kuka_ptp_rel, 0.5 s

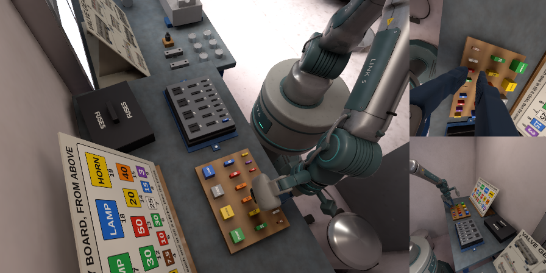R joints -55 15 114 -17 42 149, 358 385 923, 26 3 -97, 96 13 26, 21. Torso joints 64. Camera 602 475 1524, -19 -45 -88, -96 26 7

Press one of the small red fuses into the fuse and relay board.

PTP_REL {A1 -0.19, A2 1.00, A3 0.58, A4 -0.59, A5 -1.47, A6 0.93}
